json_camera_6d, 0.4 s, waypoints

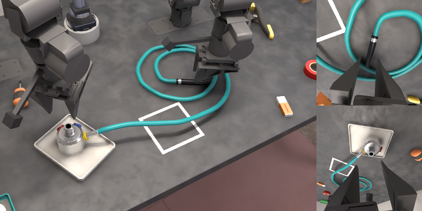R -199 13 830, 10 50 86, -95 -20 22, 53. L 100 -84 1061, -8 63 77, -1 -78 63, 37. Camera 800, 6 -64 -77
{"right": {"position": [-0.199, 0.013, 0.830], "rotation": [-0.282, 0.844, -0.456, -0.954, -0.198, 0.224], "gripper": 0.053}, "left": {"position": [0.100, -0.084, 1.061], "rotation": [-0.997, -0.044, -0.064, -0.006, -0.776, 0.631], "gripper": 0.037}}

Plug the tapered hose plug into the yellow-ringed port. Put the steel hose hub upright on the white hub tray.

{"right": {"position": [-0.199, 0.013, 0.830], "rotation": [-0.282, 0.844, -0.455, -0.954, -0.199, 0.223], "gripper": 0.053}, "left": {"position": [0.098, -0.063, 1.087], "rotation": [-0.997, -0.043, -0.063, -0.007, -0.774, 0.633], "gripper": 0.037}}
